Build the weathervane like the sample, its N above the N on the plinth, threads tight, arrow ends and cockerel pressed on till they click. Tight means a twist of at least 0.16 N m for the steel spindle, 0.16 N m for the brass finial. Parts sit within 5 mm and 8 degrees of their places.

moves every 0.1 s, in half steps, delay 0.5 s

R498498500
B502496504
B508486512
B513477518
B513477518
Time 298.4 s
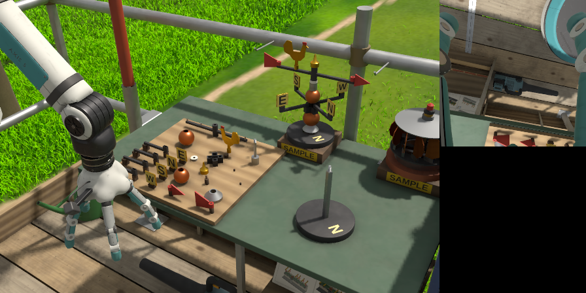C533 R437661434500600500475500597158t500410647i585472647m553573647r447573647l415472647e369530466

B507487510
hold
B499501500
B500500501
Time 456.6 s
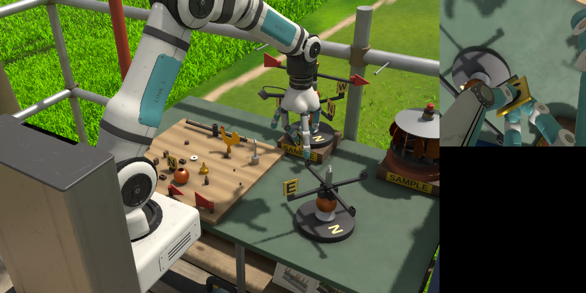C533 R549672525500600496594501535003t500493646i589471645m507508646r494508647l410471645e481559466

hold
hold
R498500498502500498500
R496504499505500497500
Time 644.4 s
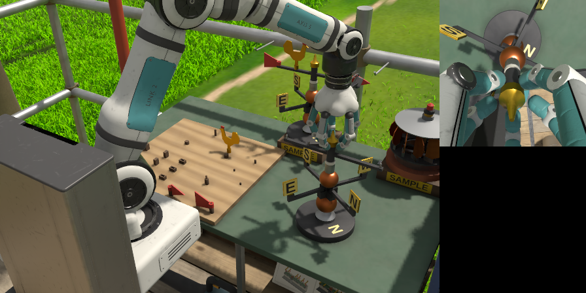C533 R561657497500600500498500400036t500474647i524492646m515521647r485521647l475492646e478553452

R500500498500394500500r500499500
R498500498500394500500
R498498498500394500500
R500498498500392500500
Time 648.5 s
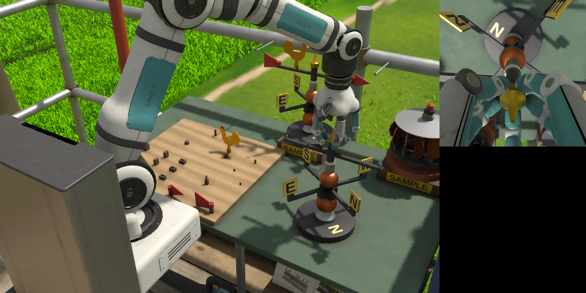C533 R561657498500600500503500600023t500481646i518494647m512516647r489516647l481495647e478553452

R499498496502606500500
R499498496500608500500
R500498498500608500500
R499498496500606500500
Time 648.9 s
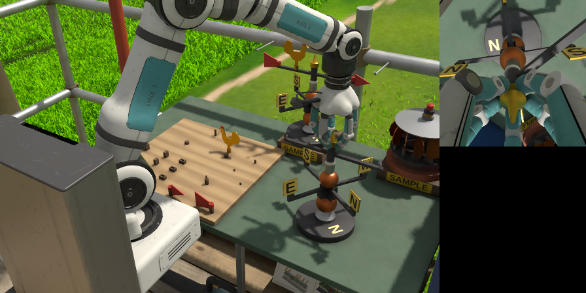C533 R561657498500600500574500567023t500481646i518494647m512516647r489516647l481494647e478553452

R497498496500606500500
R499498496500608500500
R500498498500608500500t500507497i490507494m492494496r502491496
R500498498500608500500
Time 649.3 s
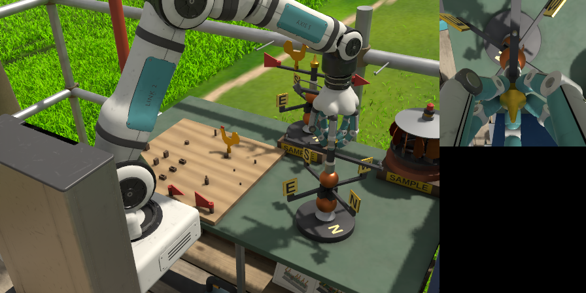C533 R561657498500600500599500483023t500481647i518494647m512516647r489516646l481494647e478553452

R499498496500604500500i491511494m490496496r499488496l511498495
R497498496500588500500i492511495m489498496l512494495
R497498496500566500500
R500498498500538500500
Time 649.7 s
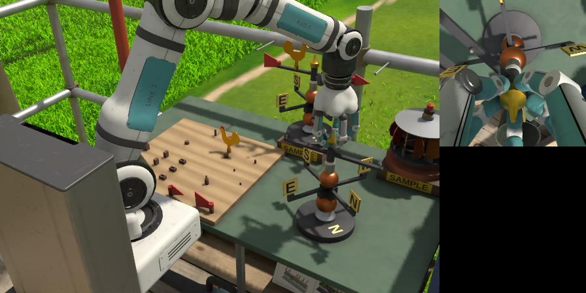C533 R561657498500600500557500418023t500481647i517490647m514514646r491517646l482495647e479553452

R499500496r499488495
hold
hold
Rt500509496i490515493m489493494r500485494l513501494
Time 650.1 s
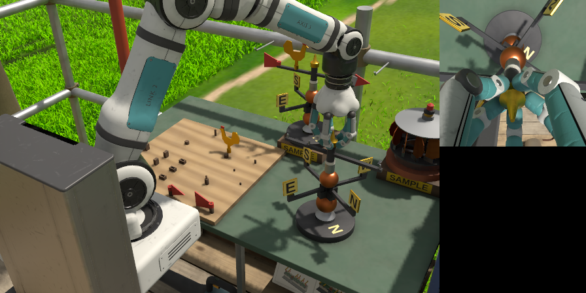C533 R561657498500600500491500400023t500480647i517490647m513515646r490517646l481497647e478553452

R499500496500504500500t500510495i490515492m488493493r501484493l514501493
R499500496500512500500m488492493r506488493
R499498496500522500500r508490494
R499498494500532500500
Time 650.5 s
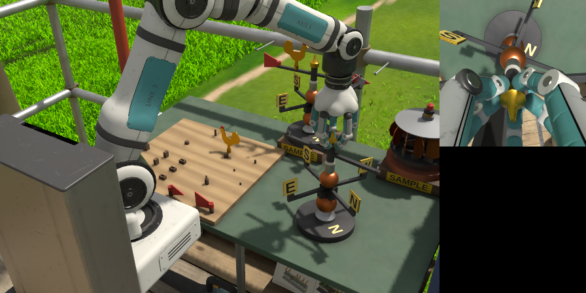C533 R561657498500600500481500402023t500481647i516490647m512515647r490517646l482493647e479553452

R499498494500540500500
R497500495500542500500m486493493r507489493l514498493
R497500496500540500500m485495493l515497493
R497500496500536500500m484496493l516495493
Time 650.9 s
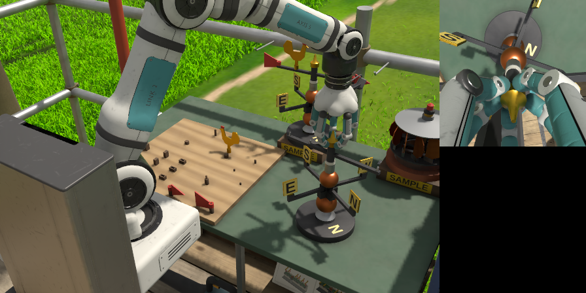C533 R561657498500600500475500403023t500482647i516491647m513515647r486513646l483494647e479553452

R497500496500530500500t500508496l515499493
R497500495500524500500
R497500496500518500500i489508493m485495493r504485492l514503492
Rm487494494l513504493
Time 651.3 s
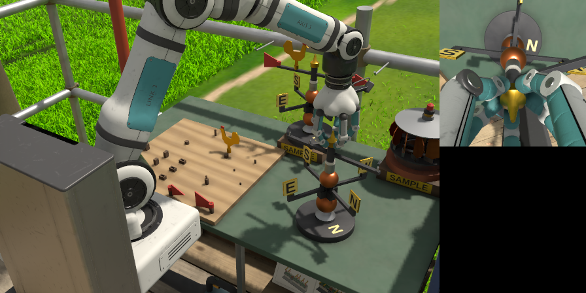C533 R561657498500600500450500414022t500482647i518493647m515513646r488516646l481495647e478553452

hold
Rt501510495i488506494m488494494r503485493
hold
Ri488505494l514504493
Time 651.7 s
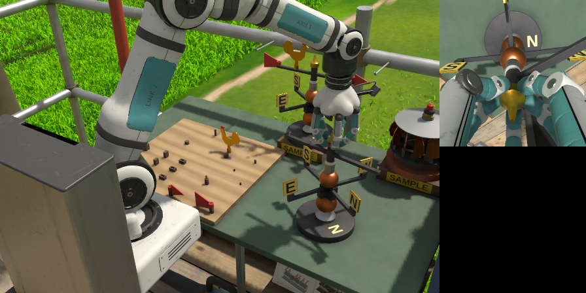C533 R561657498500600501434501425023t500481647i518497646m511515646r490517646l483491647e478553452

hold
Rt500507496i491504495m492495495r504490495l510503495
Rt500503499i497501499m497498499r501496499l504501499
Rt500499500i501500500m500501500r499500500l500499500
Rm500501500r499500500
Rm500501500r499500500l499500500
Rt500500499i501500500m500501500r499501500
Rt500497499i503500499m502503499r498502499l497499499
Rt500493500i508497500m504506500r495505500l493498499
Rt500492500i507497500l493499499
Rt500496500i505497500r497503500l495500500
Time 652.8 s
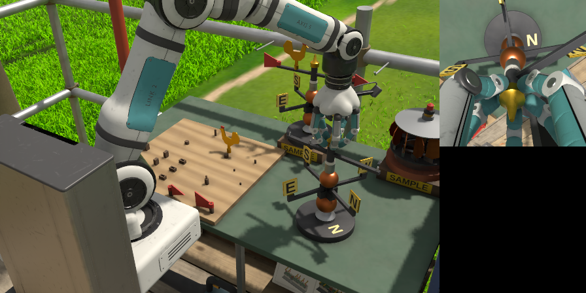C533 R561657497500600500432500427026t500479647i520495647m512516647r489518647l481491647e478553452

Ri501498500r498501500
hold
hold
hold
R498482498
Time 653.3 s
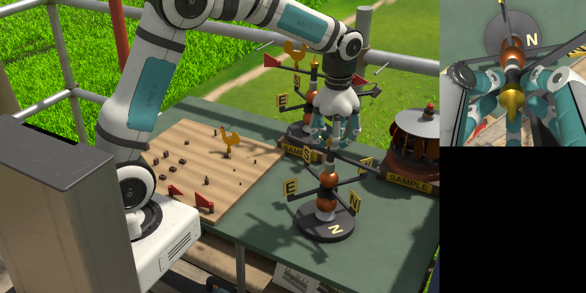C533 R561657497500600500432500427037t500473647i525494647m515521646r485522646l475490646e478553452

R498464498
R498444498
R496436499
R478444504500492500500
R457464511500482500500
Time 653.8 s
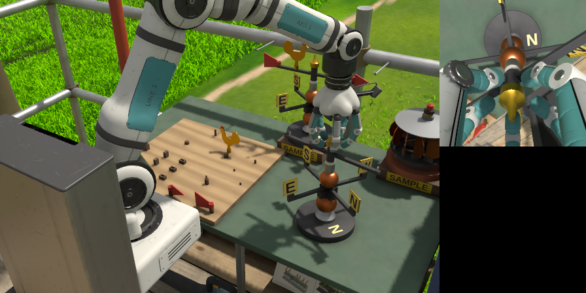C533 R561657497500600500432500427040t500472647i527492647m516523647r484523646l473491646e478553452

R429488521500468500500
R408510527500458500500
R394528532500452500500
R390538533500450500500
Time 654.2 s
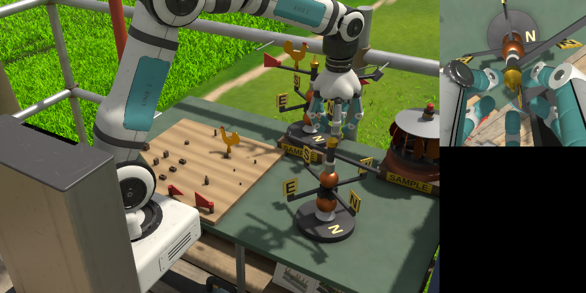C533 R559644498500600501434501425040t500472647i527492647m516523647r484523646l473491646e473550449

R392546530500452502500
R394550530500452502500
R396552530500452502500
R396552530500454500500
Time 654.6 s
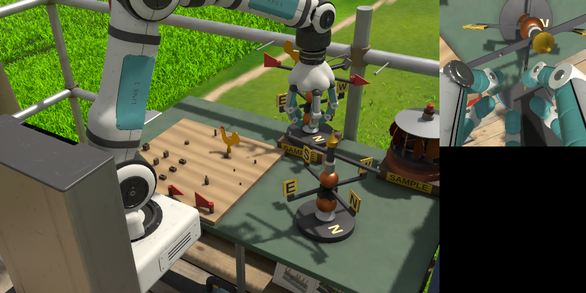C533 R544644503501600500454501411040t500472647i527492647m516523647r484523646l473491646e465547447

R398556529500454500500
R398558531502454502500
R400560531502454502500
R402562528500454502500
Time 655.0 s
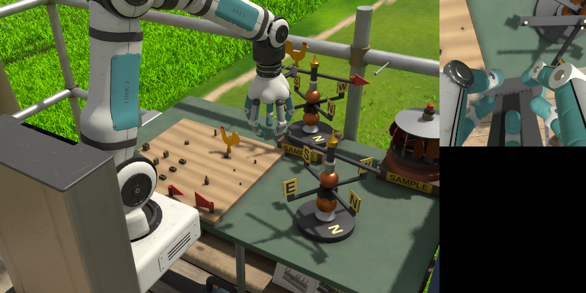C533 R517656511500600500494500400040t500472647i527492647m516523647r484523646l473491646e455545444

R404562528500456502500
R404564528500456502500
R404568528502456502500
R406570528502458502500
